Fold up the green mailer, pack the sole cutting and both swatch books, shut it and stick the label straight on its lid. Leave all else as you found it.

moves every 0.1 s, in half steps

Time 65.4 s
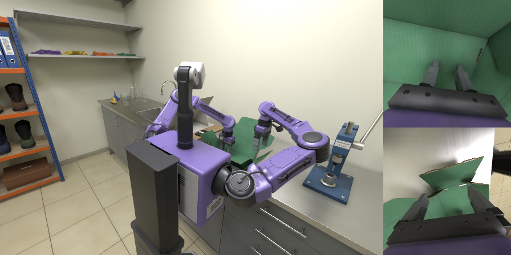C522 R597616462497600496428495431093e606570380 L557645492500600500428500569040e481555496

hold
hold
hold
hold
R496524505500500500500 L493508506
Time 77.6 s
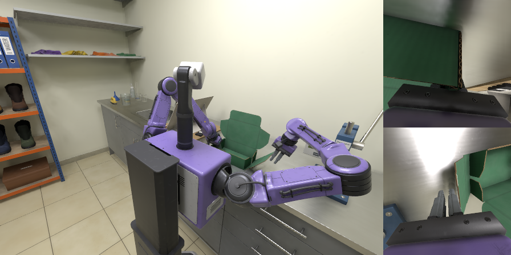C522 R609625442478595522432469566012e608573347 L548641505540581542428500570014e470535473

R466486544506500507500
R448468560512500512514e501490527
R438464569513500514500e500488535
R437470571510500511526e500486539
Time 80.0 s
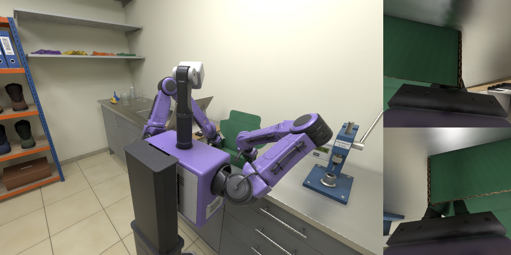C522 R588639466539580545427497568026e595553375 L548641505540581542428500569014e471535473

R520508498500504491490
R518510499495504496490
R514510502495504496490
hold
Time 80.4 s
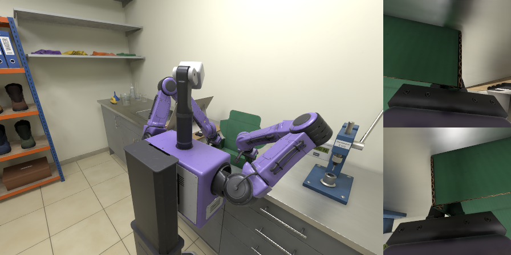C522 R589639466541579545428498569017e595552375 L548641505540581542428500569014e471535473

hold
R511512505
R511518505
R511526505
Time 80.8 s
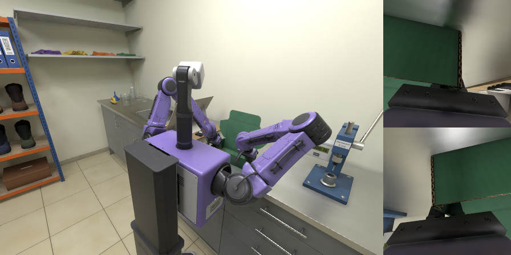C522 R589639466541579545428498569016e594551376 L548641505540581542428500569014e471535473

R511534505
R511540505
R509540504
R510536502
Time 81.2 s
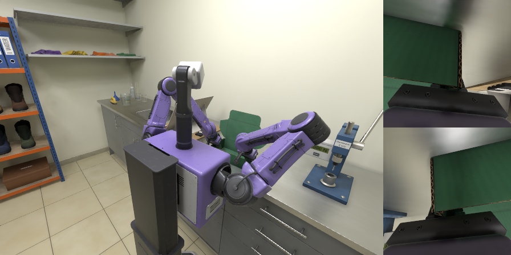C522 R589640466542579545428499569017e594552377 L548641505540581542428500569014e471535473

R510534502
hold
R510532502496500500500
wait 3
R510516502
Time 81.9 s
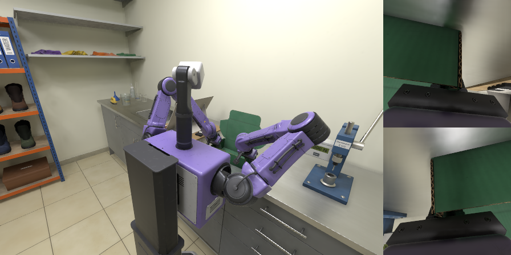C522 R589640466542579545428499569017e594552377 L548641505540581542428500569014e471535473

R510502502496500500490
R509500504
R509498504
R507498505499500497494
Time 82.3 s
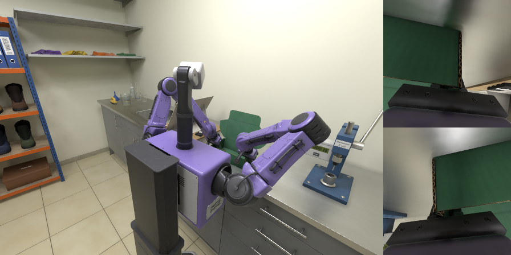C522 R590640465541580544428500569013e594551376 L548641505540581542428500569014e471535473

hold
hold
R507502505500500500509
Re507506499
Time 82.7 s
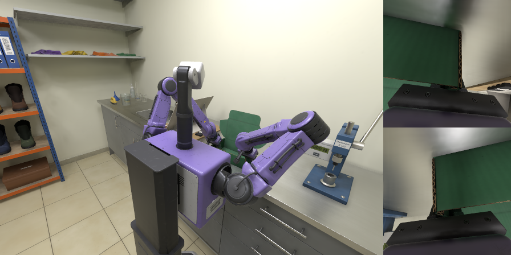C522 R590640465542580543428500569014e594551376 L548641505540581542428500569014e471535473

hold
R507508505
R507514505
R507518505
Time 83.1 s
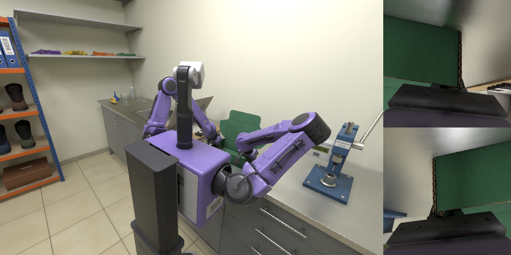C522 R590640466542580544428500569014e594552376 L548641505540581542428500569014e471535473

R505520504
R507526505
R507530505
hold
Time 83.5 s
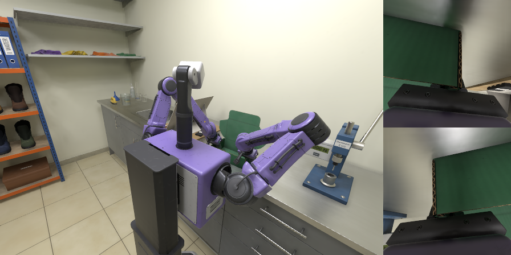C522 R590641466541580543428500569014e595552377 L548641505540581542428500569014e471535473

hold
hold
hold
hold
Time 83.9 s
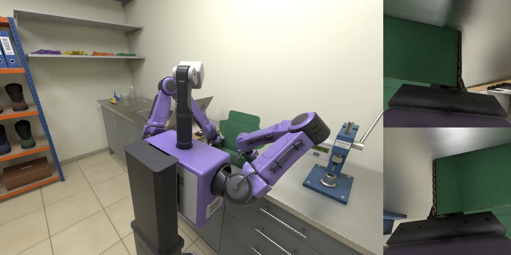C522 R590641465541581543428500569014e595552377 L548641505540581542428500569014e471535473

hold
R508514506503502497512 L509508508503502497512
R507500505 L509498508
R504468502497502501500e494490478 L505466504499500502500e465496506
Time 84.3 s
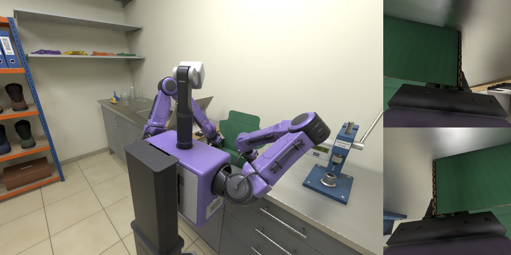C522 R590641465540581542428500569026e594552377 L548641505540582542428500569026e471535473

R498434495493502506500e491482461 L500432500495500507500e431496523
R490402489486500512500e489478450 L492402492488500512500e406502540
R481392483484500517500e489478454 L484394482482500516500e410508546
R482420486487498516500 L485420480483502514500e437510536
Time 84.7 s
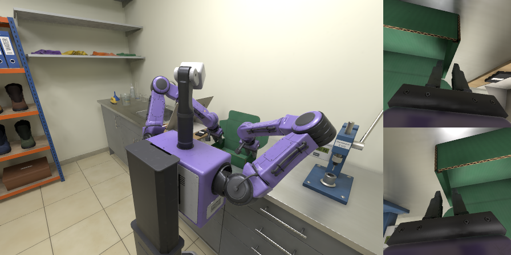C522 R589627464536586536428501570026e593549370 L547627504535586538427499569026e459535478

R490456493491500511497 L492456488487502510497
hold
hold
hold
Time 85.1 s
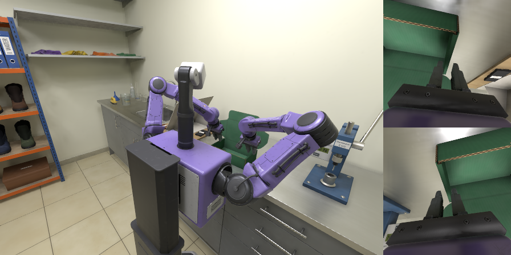C522 R588624463533588534428500570023e593549368 L547624503532589533428500569023e454536481

hold
hold
hold
hold
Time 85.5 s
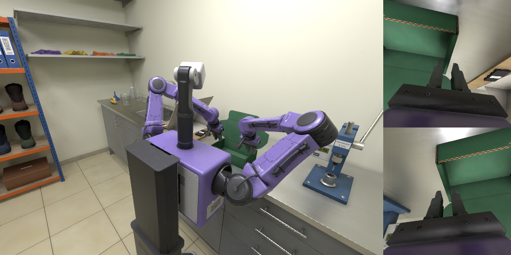C522 R588624463533588534428500570023e593548368 L547624503532589533428500569023e454536481

hold
hold
R497500497 L496502498
hold
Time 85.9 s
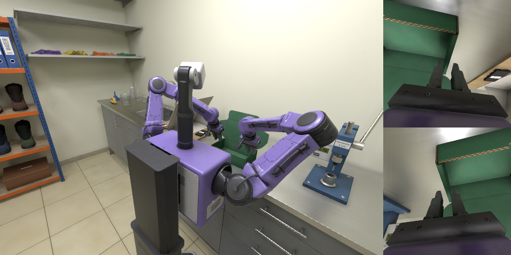C522 R588624463533588534428500570023e593548368 L546624503532589533428500569023e454536481

hold
hold
hold
R532478477500494526497 L484486537489498506500
R564454452497490551490 L468474573475496513507
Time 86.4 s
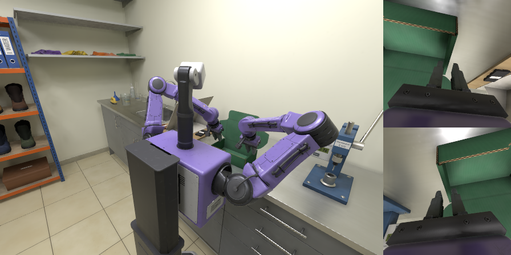C522 R588623462531589533428499569020e593549367 L546624504532589533428500569023e454537481

R595434428498486575500e576602374 L453472608465496520500e454560587
R606430417499482587497e564604393 L449480622460496522521e467564586
R605432419500482585500e546590424 L445486633464494522500e484560572
R595438428502484577500e529566458 L443490637471492522519e502550555
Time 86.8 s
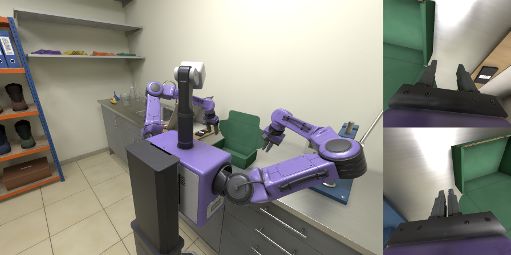C522 R604613451489594533430470564010e604564349 L539619522522596515426506567048e447546494

R563454449503488554500 L443488641481490520500e517540540
R536474472 L449486643489490519507e531532533
L455486644494488519500e546532531
L459488641494488519500
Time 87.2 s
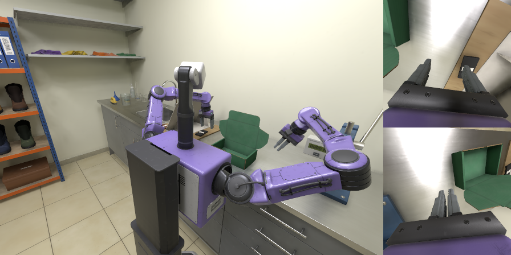C522 R612607445466588533435453560010e606569347 L530617544511599507422504562074e451552501

L462500634489490519500
R500500500 L468508619488492517500
L480510583493494512500
L489508545497496507500
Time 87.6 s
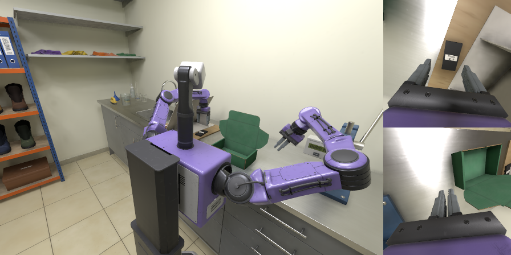C522 R612607445466588533435453560010e606569347 L525617562502600501419501559074e462559506

hold
hold
hold
hold
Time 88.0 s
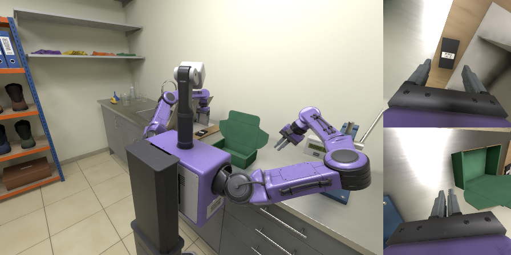C522 R612607445466588533435453560010e606569347 L524618565500600500418500558074e464561506

hold
hold
L499538502500500500497
L498578504
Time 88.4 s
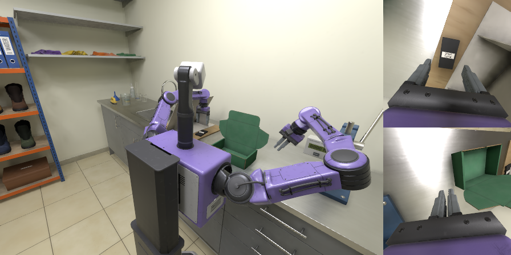C522 R612607445466588533435453560010e606569347 L524619565500600500418500558073e464561506

L498612506
L500620504e497538523
L499602502
L500574500
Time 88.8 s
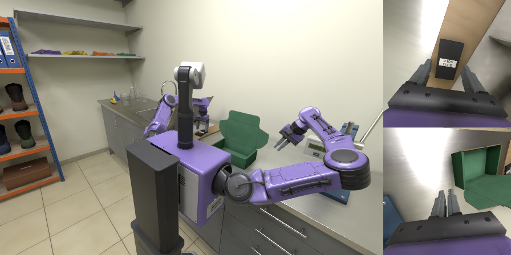C522 R612607445466588533435453560010e606569347 L524634566500600500418500557071e463566509

L501542498
L501520498500500500479
hold
hold
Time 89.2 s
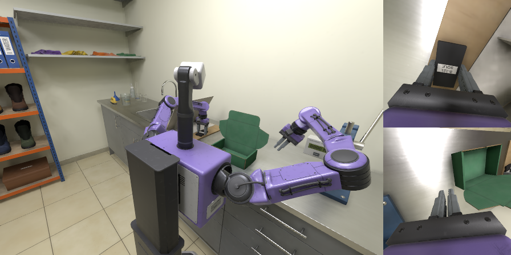C522 R612607445466588533435453560010e606569347 L524642566500600500418500557054e464568510

L500502500
L500494500
L500454500
L500414500
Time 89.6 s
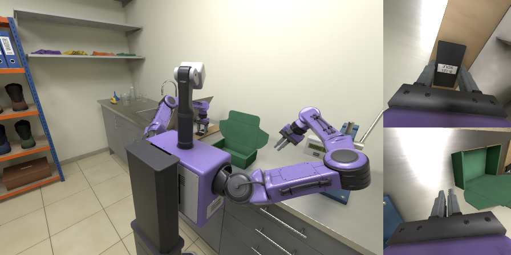C522 R612607445466588532435453560010e606569347 L524639566500600500418500557053e464567510

L500412500
L499440497
hold
hold
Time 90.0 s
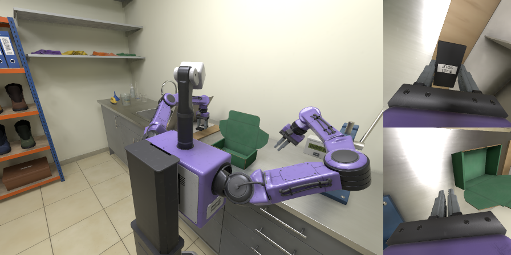C522 R612607445466588533435453560010e606569347 L524629566500600500418500557053e464564508

hold
hold
hold
hold
